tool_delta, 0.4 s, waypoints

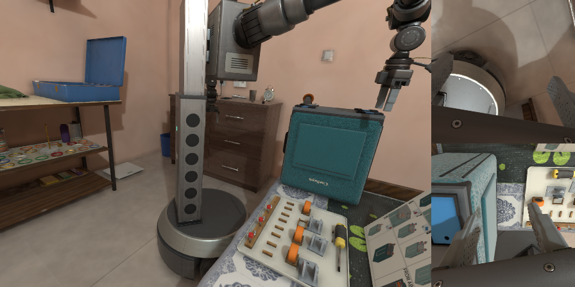R 595 40 696, 1 100 6, -32 6 -95, 56. L -27 285 1522, 0 100 -1, 95 0 32, 110. Base. Camera 959, 2 29 96, 100 -6 0

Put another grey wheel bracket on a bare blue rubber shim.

R456618584506499456500 L501500500 B500500500
